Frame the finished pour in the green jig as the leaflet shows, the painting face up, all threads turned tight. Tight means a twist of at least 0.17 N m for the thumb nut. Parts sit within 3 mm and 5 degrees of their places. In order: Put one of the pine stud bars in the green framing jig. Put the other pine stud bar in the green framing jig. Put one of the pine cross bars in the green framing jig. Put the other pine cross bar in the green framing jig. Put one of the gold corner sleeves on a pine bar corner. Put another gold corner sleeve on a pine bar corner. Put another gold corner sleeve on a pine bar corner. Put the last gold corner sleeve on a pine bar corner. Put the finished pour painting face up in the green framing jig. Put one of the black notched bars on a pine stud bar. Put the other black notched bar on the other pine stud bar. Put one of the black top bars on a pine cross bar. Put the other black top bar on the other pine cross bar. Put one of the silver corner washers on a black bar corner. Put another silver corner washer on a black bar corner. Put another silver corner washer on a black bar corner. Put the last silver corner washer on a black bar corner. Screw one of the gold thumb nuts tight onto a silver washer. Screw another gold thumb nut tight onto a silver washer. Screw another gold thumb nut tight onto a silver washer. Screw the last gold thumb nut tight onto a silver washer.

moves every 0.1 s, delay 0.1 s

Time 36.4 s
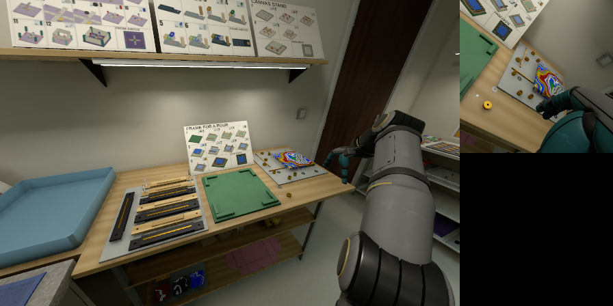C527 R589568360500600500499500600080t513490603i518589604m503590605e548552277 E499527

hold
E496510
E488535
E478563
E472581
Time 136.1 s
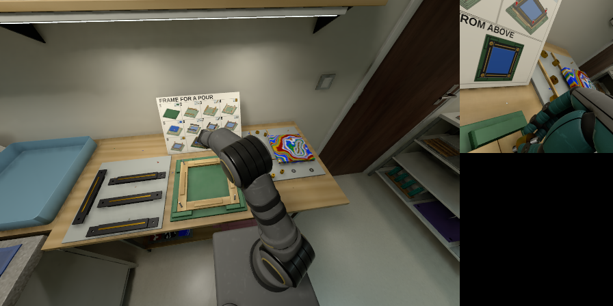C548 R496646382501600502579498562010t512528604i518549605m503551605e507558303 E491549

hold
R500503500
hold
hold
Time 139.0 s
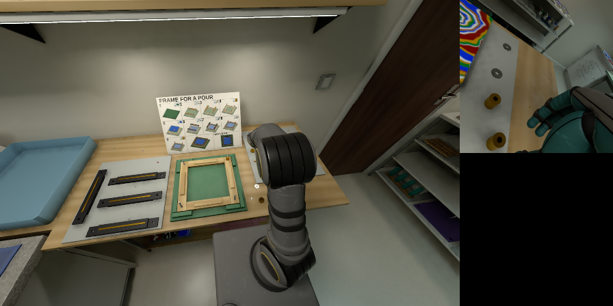C548 R551643353500600500593500462029t513519605i518561606m503560605e523549297 E491549

hold
hold
hold
R503506507
R504512513
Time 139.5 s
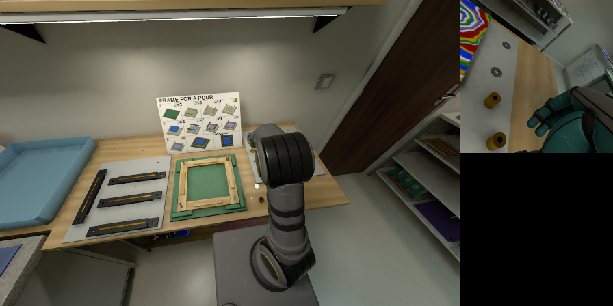C548 R551643353500600500592500462029t513519605i518561606m503560605e523549297 E491549

R504520514
R503523511
R502522506
R501517503
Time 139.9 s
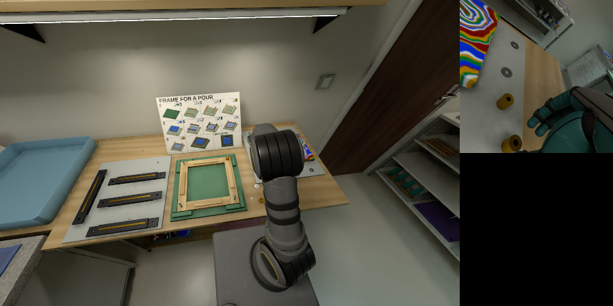C548 R552648356500600500592500462029t513518605i518561606m503560605e521552303 E491549

R501511501
hold
hold
hold
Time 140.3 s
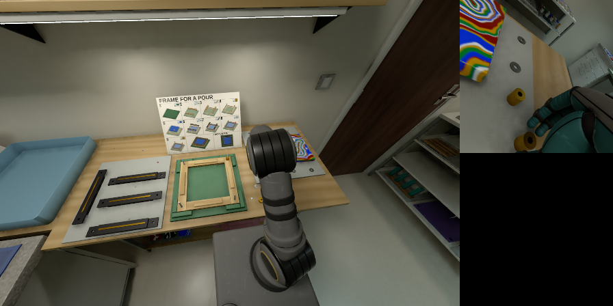C548 R552652357500600500592500462029t513518605i518561606m503560605e520554305 E491549

hold
Rt500507500i500493500m500495500
hold
Ri500493500m500495500
Rt500506500i500493500m500495500
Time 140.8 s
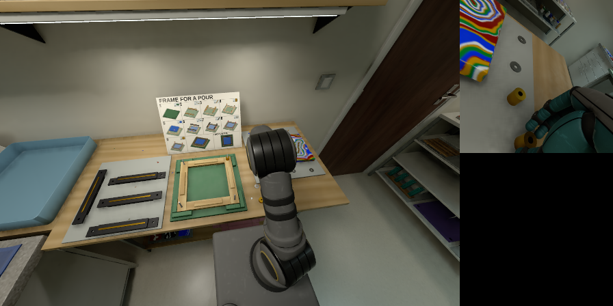C548 R552653357500600500592500462018t513524605i518554606m503556605e520554305 E491549

Rt500505500i500493500m500495500
Rt500505500i500493499m500495500
Rt500500499i500498499m500495500
Rm500495500
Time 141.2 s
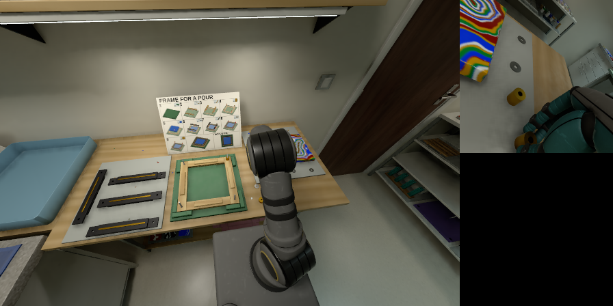C548 R552652357500600500592500462012t512526605i518551606m503551605e520554305 E491549

hold
Rt501509498i499494498m501500499
Rt501514497i499491498m501500499
Rt501512498i500493498
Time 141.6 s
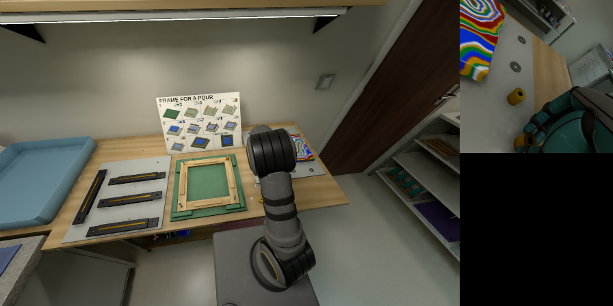C548 R552653357500600500592500462011t512526605i518550606m504550605e520554305 E491549

R500492500t501510498i500492498
R500479500500499500500t501509498m500498499
R498461499500497500500
R493444496500493500500
